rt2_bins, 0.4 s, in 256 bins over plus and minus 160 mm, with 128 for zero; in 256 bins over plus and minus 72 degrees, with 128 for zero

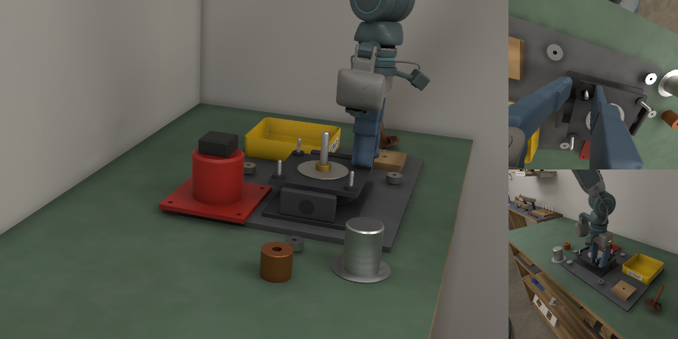R 544 47 75, -4 13 -99, -28 95 13, 36. Camera 40 1086 488, 53 -77 -36, -82 -58 4

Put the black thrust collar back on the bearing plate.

0 128 128 128 128 128 128 255
